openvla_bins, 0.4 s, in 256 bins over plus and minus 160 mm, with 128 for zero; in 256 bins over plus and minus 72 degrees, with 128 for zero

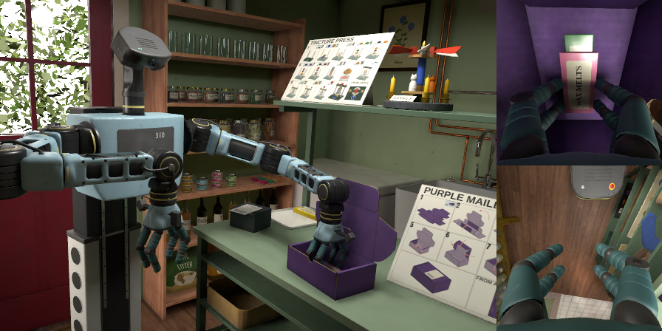R -194 214 915, -4 98 18, 63 -11 77, 45, tips 18 -31 132, 19 31 131, -19 31 131, -19 -31 131. L 224 288 1154, -5 98 18, -86 5 -51, 40, tips 19 28 130, 19 -29 131, -19 -28 131, -19 28 131. Base. Camera 518, 4 -98 -18

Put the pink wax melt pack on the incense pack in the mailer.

128 128 128 128 128 128 103 128 128 128 128 128 128 128 128 128 128 128 128 128 129 128 128 128 128 124 128 145 131 128 105 133 128 104 134 128 151 133 128 128 128
